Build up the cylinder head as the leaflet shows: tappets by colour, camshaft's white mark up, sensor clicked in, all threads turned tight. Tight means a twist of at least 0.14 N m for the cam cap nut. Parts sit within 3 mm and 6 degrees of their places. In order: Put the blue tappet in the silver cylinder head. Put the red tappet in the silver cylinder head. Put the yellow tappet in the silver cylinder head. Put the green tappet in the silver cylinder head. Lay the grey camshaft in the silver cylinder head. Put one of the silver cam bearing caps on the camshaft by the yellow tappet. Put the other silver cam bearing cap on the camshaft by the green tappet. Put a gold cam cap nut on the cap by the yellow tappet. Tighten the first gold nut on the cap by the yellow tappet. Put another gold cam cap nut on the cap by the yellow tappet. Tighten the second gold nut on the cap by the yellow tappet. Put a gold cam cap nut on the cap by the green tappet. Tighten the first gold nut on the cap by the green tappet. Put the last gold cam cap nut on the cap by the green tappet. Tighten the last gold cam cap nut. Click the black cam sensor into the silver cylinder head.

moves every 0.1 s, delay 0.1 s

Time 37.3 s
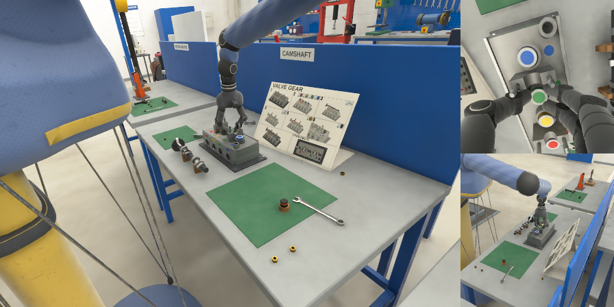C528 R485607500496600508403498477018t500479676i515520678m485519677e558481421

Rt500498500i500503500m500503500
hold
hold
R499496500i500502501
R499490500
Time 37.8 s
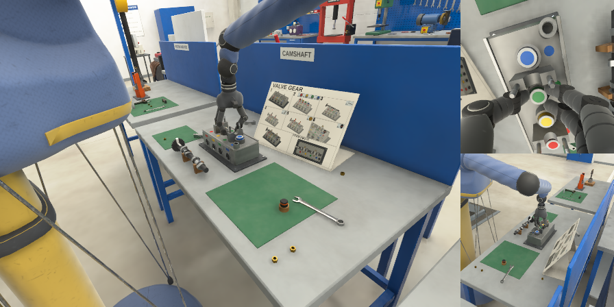C528 R485607500496600508403498477023t500476676i515521677m485522678e558481421

R498482500t500493500i500508501m500506500
R497476500t500494500i500507500
R491475498500499500500t500495500m500506500e500485502
R482478496499497499500
R467485493498495499500
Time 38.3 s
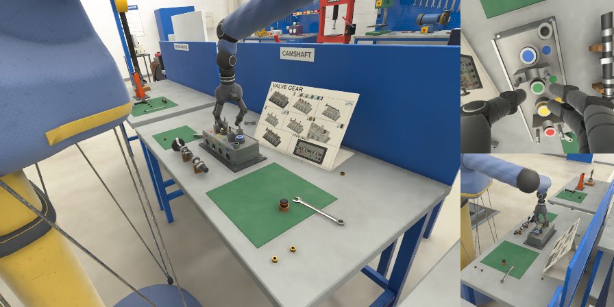C528 R484598500496600509403499476035t500470676i515528678m485528678e559476421

R451493490498493499500
R440502487497490498500e478506542
R435510486497488498500e470510550
R436517486496488498500
R438522485497488498500
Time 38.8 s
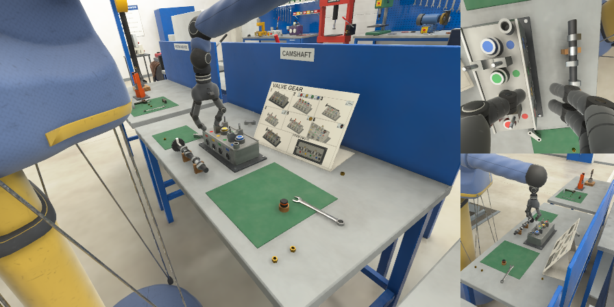C528 R455597493499600504408500460037t500469676i515529678m485530678e544478446

R450525488497490499500e467517540
R464528491498493500500e472503533
R479526495499496500500e481505520
R491520497e493512505
R497512498e499511498
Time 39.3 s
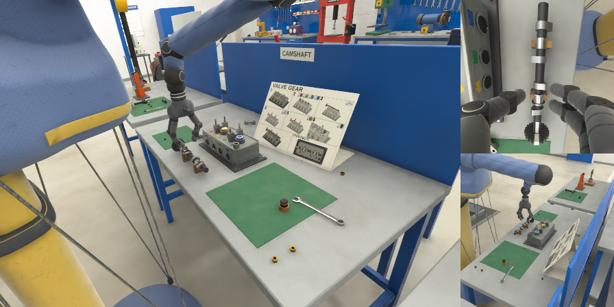C528 R436610488500600500415501448037t500469676i515529678m485530678e531483461

hold
R499500501500500500500
hold
hold
hold
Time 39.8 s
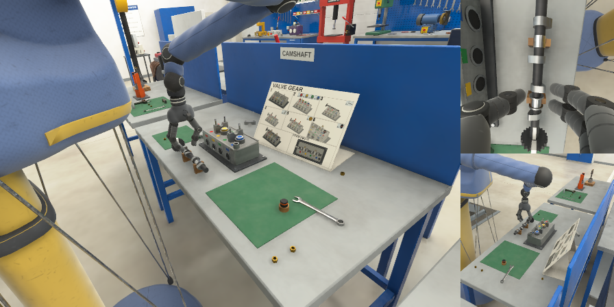C528 R436614487500600500415500448037t500469676i515529678m485530678e530485461

R499505499
R499512497
R499520497
R499524498t500503500i500496500m500497500
R499520500t500504500m500496500
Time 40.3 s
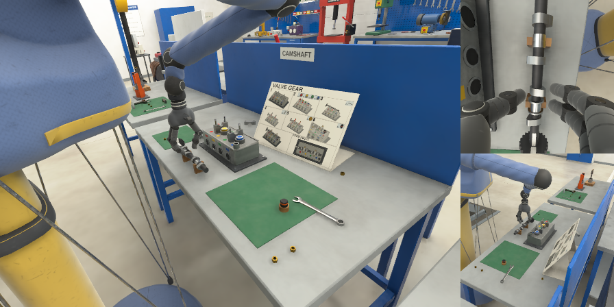C528 R436619487500600500415500448037t500469676i515529678m485530678e530489461

R499513500t500504500i500496500m500496500
Rt500504500i500496500m500496500
Rt500504500i500496500m500496500
R499499500t500499500i500496500m500496500
Ri500496500m500496500
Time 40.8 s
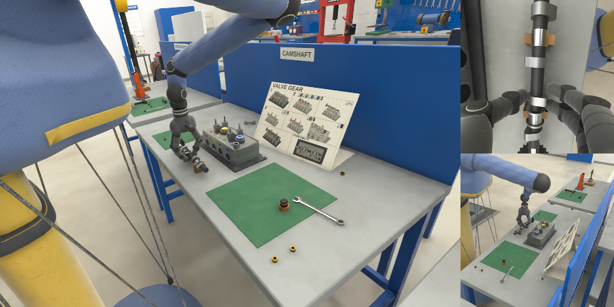C528 R436625487500600500415500448027t500474677i515523678m485524678e530494460

Ri500496500m500496500
Ri500496500m500501500
Ri500496500
Ri500495500
Rt500506498i500496498m500495498
Rt500517494i500488495m500486496
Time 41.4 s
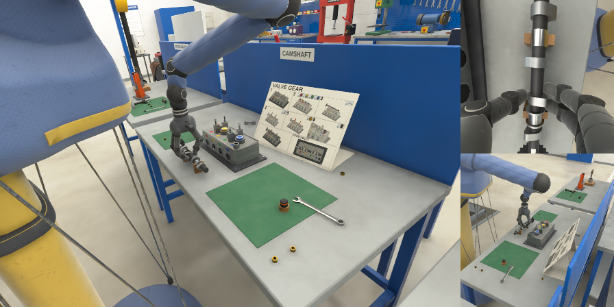C528 R436625487500600500415500448025t500473676i515518678m485523678e530494460

Rt500527489i500480491m500478492
Rt500529487i500476489m500477491
R498497500t500530486i500475488m500476490
R498491500t500530486m500475490
R499483500t500531485i500474488
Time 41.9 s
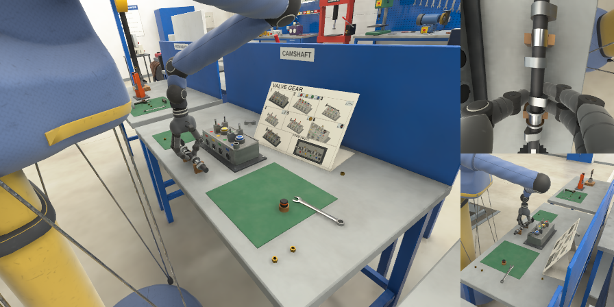C528 R436625487500600500415500448019t500476675i515516677m485520677e530494460

R501471502e506477500
R505458504e508469498
R518449511e517457490
R531445519
R542447526
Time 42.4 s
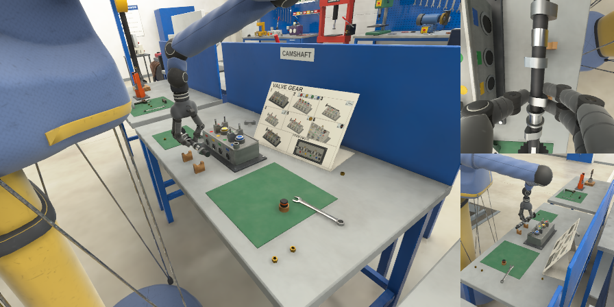C528 R443605491500600500415500448019t500476675i515516678m485519678e536477457

R547451529
R549456531
R549461531501500500500e518465474
R543475527
R536489523
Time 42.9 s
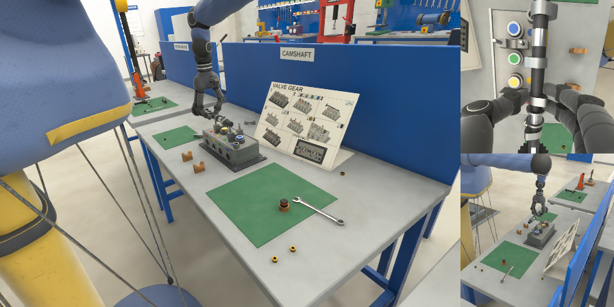C528 R467586506500600500415500448019t500476675i515516678m485519678e545461446

R523505515
R513513509
R504516503
R500514500
R498506499
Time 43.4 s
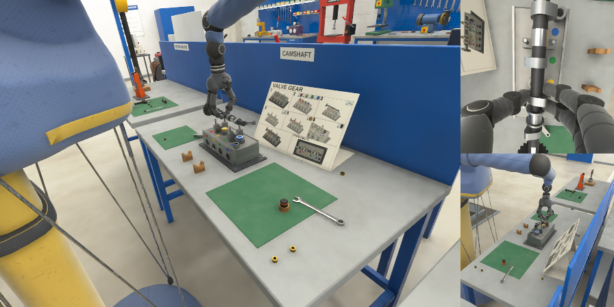C528 R476593512499600500415500448019t500476675i515516678m485519678e547463443

hold
hold
hold
hold
R499501500502500501500
R499507499503500502500
